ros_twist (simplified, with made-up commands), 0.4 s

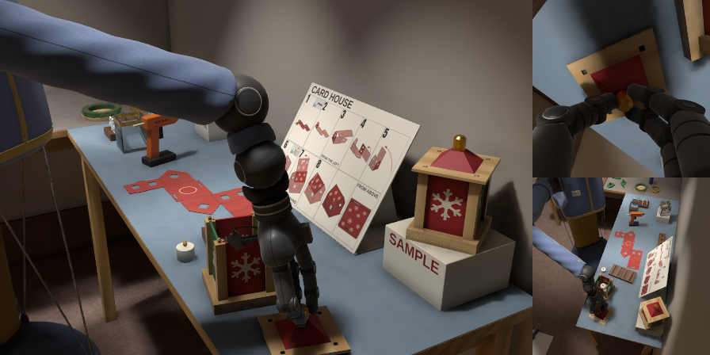R 1017 -223 57, 24 5 -97, -18 98 1, 10, tips 0 -16 176, 15 17 178, -15 15 178. Base. Camera 1301 -1001 644, -37 84 -39, 92 40 -1

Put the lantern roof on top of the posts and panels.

twist: {linear: {x: -0.036, y: -0.002, z: 0.142}, angular: {x: 0.00, y: 0.01, z: 0.01}}
gripper: {position: 0.000}
thumb: {thumb_x: 0.000, thumb_y: 0.002, thumb_z: -0.001}
index: {index_x: 0.000, index_y: -0.003, index_z: -0.002}
middle: {middle_x: 0.000, middle_y: -0.003, middle_z: -0.001}
cmd_vel: {linear: {x: 0.000, y: 0.000}, angular: {z: 0.000}}
